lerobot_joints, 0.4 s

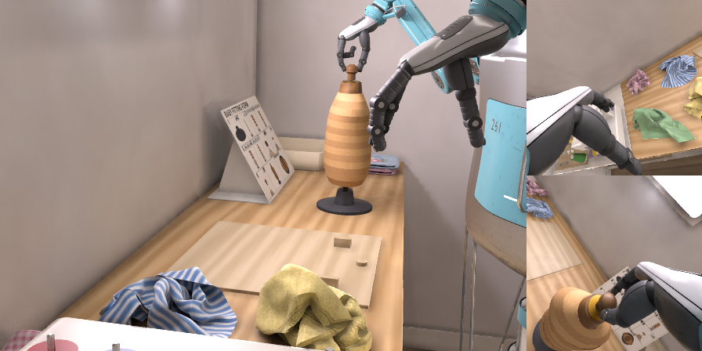R joints -33 70 96 78 79 -108 -32, 220 -696 1180, 0 0 -100, 100 -6 0, 15, tips 14 26 125, 17 68 125, 6 44 70. L joints 60 67 -20 131 73 -104 47, 409 319 1169, 0 0 -100, -100 0 0, 96, tips 15 12 123, 21 -106 124, 4 -106 125. Torso joints 346. Base. Camera 685 982 1289, -13 -96 -24, -99 13 2
{"right_j1.pos": -32.6, "right_j2.pos": 69.5, "right_j3.pos": 96.3, "right_j4.pos": 78.2, "right_j5.pos": 78.6, "right_j6.pos": -107.7, "right_j7.pos": -32.2, "right_grip.pos": 16, "right_thumb_x.pos": 14.0, "right_thumb_y.pos": 26.2, "right_thumb_z.pos": 124.8, "right_index_x.pos": 17.1, "right_index_y.pos": 68.1, "right_index_z.pos": 124.8, "right_middle_x.pos": 6.2, "right_middle_y.pos": 44.3, "right_middle_z.pos": 70.0, "left_j1.pos": 60.1, "left_j2.pos": 66.7, "left_j3.pos": -19.7, "left_j4.pos": 131.3, "left_j5.pos": 72.6, "left_j6.pos": -103.9, "left_j7.pos": 46.7, "left_grip.pos": 100, "left_thumb_x.pos": 15.2, "left_thumb_y.pos": 12.0, "left_thumb_z.pos": 123.1, "left_index_x.pos": 21.2, "left_index_y.pos": -105.7, "left_index_z.pos": 124.2, "left_middle_x.pos": 4.1, "left_middle_y.pos": -106.2, "left_middle_z.pos": 125.3, "t1.pos": 345.7, "forward.pos": 0.0, "left.pos": 0.0, "turn_left.pos": 0.0}

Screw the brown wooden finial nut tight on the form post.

{"right_j1.pos": -32.6, "right_j2.pos": 69.5, "right_j3.pos": 96.3, "right_j4.pos": 78.3, "right_j5.pos": 78.6, "right_j6.pos": -107.7, "right_j7.pos": -32.1, "right_grip.pos": 23, "right_thumb_x.pos": 15.2, "right_thumb_y.pos": 21.8, "right_thumb_z.pos": 124.3, "right_index_x.pos": 15.2, "right_index_y.pos": 74.6, "right_index_z.pos": 124.7, "right_middle_x.pos": 6.2, "right_middle_y.pos": 44.3, "right_middle_z.pos": 69.3, "left_j1.pos": 60.1, "left_j2.pos": 66.7, "left_j3.pos": -19.7, "left_j4.pos": 131.3, "left_j5.pos": 72.6, "left_j6.pos": -103.9, "left_j7.pos": 46.7, "left_grip.pos": 100, "left_thumb_x.pos": 15.1, "left_thumb_y.pos": 12.0, "left_thumb_z.pos": 123.1, "left_index_x.pos": 21.2, "left_index_y.pos": -105.7, "left_index_z.pos": 124.2, "left_middle_x.pos": 4.1, "left_middle_y.pos": -106.2, "left_middle_z.pos": 125.3, "t1.pos": 345.7, "forward.pos": 0.1, "left.pos": 0.0, "turn_left.pos": 0.0}
